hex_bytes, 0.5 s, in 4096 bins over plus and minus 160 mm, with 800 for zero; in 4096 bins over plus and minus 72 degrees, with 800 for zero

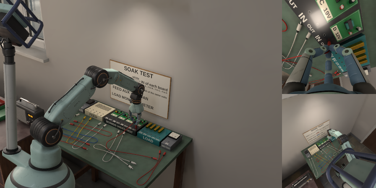R 1 1046 1666, 1 100 1, 100 -1 -10, 0, tips 0 -7 146, 7 4 147, -9 3 147. Base. Camera 1131, 1 45 89, 100 -3 0

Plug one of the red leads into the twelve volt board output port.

800800800800800800FFB80084A7EB7B17DE7DE8618217E4800800800
